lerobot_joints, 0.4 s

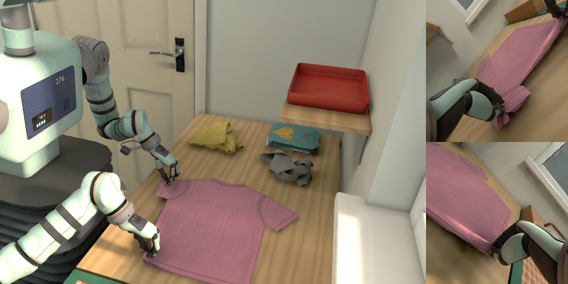R joints 23 28 -42 126 38 -114 92, 400 -110 31, 0 0 -100, 100 0 0, 0, tips 12 37 102, 14 49 105, 3 47 104. L joints 0 18 -29 140 29 -114 69, 336 152 45, -1 0 -100, -100 0 1, 0, tips 12 -39 102, 19 -46 105, 4 -45 104. Torso joints 227. Base. Camera 728 -653 723, -25 82 -52, 95 31 2
{"right_j1.pos": 22.7, "right_j2.pos": 28.0, "right_j3.pos": -41.8, "right_j4.pos": 125.7, "right_j5.pos": 38.4, "right_j6.pos": -113.7, "right_j7.pos": 91.6, "right_grip.pos": 0, "right_thumb_x.pos": 12.1, "right_thumb_y.pos": 36.9, "right_thumb_z.pos": 102.0, "right_index_x.pos": 13.8, "right_index_y.pos": 48.8, "right_index_z.pos": 104.5, "right_middle_x.pos": 2.5, "right_middle_y.pos": 47.0, "right_middle_z.pos": 104.2, "left_j1.pos": 0.2, "left_j2.pos": 17.9, "left_j3.pos": -28.5, "left_j4.pos": 140.0, "left_j5.pos": 29.0, "left_j6.pos": -113.9, "left_j7.pos": 69.5, "left_grip.pos": 0, "left_thumb_x.pos": 12.4, "left_thumb_y.pos": -39.1, "left_thumb_z.pos": 102.1, "left_index_x.pos": 19.3, "left_index_y.pos": -46.3, "left_index_z.pos": 105.1, "left_middle_x.pos": 3.8, "left_middle_y.pos": -44.9, "left_middle_z.pos": 104.2, "t1.pos": 227.3, "forward.pos": 0.0, "left.pos": 0.0, "turn_left.pos": 0.0}

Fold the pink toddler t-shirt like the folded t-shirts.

{"right_j1.pos": 26.1, "right_j2.pos": 24.4, "right_j3.pos": -36.1, "right_j4.pos": 122.9, "right_j5.pos": 49.8, "right_j6.pos": -122.5, "right_j7.pos": 91.3, "right_grip.pos": 0, "right_thumb_x.pos": 16.1, "right_thumb_y.pos": 58.6, "right_thumb_z.pos": 90.6, "right_index_x.pos": 16.8, "right_index_y.pos": 30.4, "right_index_z.pos": 96.3, "right_middle_x.pos": 3.5, "right_middle_y.pos": 39.3, "right_middle_z.pos": 100.2, "left_j1.pos": 10.6, "left_j2.pos": 8.3, "left_j3.pos": -19.2, "left_j4.pos": 137.1, "left_j5.pos": 47.4, "left_j6.pos": -137.2, "left_j7.pos": 74.1, "left_grip.pos": 0, "left_thumb_x.pos": 16.2, "left_thumb_y.pos": -61.9, "left_thumb_z.pos": 89.1, "left_index_x.pos": 15.9, "left_index_y.pos": -27.5, "left_index_z.pos": 95.7, "left_middle_x.pos": 3.5, "left_middle_y.pos": -37.1, "left_middle_z.pos": 100.0, "t1.pos": 227.8, "forward.pos": 0.0, "left.pos": 0.0, "turn_left.pos": 0.0}
